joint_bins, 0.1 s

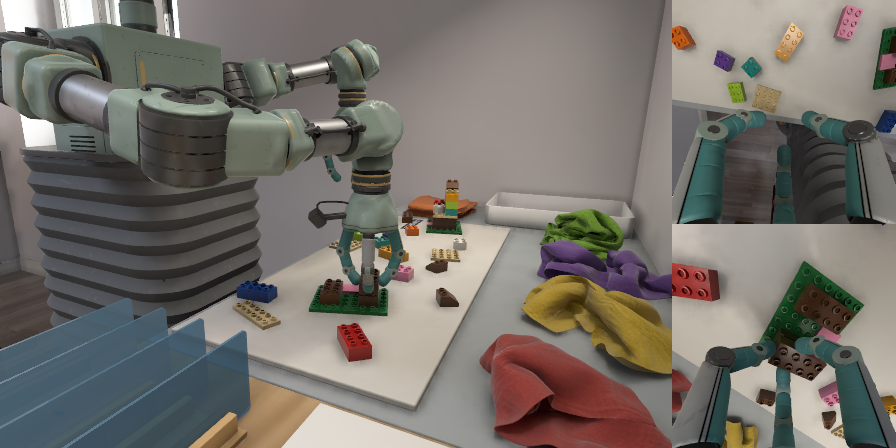R joints 76 12 -84 86 -139 110 108, 502 5 58, -2 3 -100, -34 94 3, 28, tips 0 -18 144, 21 11 146, -21 11 146. L joints 114 59 -109 136 -111 99 -7, 348 258 190, 0 0 -100, 64 -77 0, 47, tips 0 32 146, 27 -16 146, -27 -16 147. Torso joints 358. Base. Camera 758 -608 317, -45 86 -24, 89 46 0

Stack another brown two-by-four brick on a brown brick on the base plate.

128 128 128 128 128 128 128 27 128 126 129 134 130 130 122 130 130 128 128 128 128 128 128 128 85 128 128 128 128 128 128 128 128 128 128 128 128 128
